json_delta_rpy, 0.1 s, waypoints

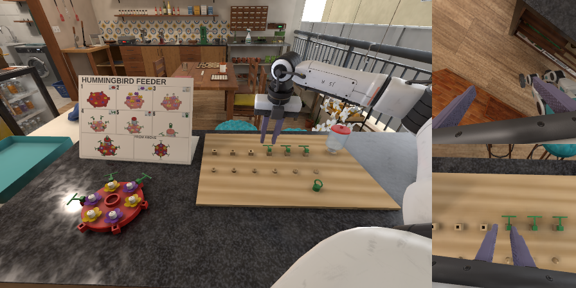R 441 -556 80, 14 -14 -98, -76 -65 -1, 28. L 352 408 278, 0 0 -100, 0 -100 0, 128. Base. Head -40 34. Camera 137 -57 437, 63 -53 -56, -65 -76 0

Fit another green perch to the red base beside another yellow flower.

{"right": {"position": {"x": -4.0, "y": -9.7, "z": -0.1}, "rotation": {"roll": -0.4, "pitch": 0.3, "yaw": 5.3}}, "left": {"position": {"x": -0.3, "y": 0.2, "z": 0.2}, "rotation": {"roll": 0.1, "pitch": 0.0, "yaw": 0.0}}, "base": {"forward": -0.5, "left": 0.0, "turn_left": 0.0}, "head": {"pan": 0.1, "tilt": 0.0}}
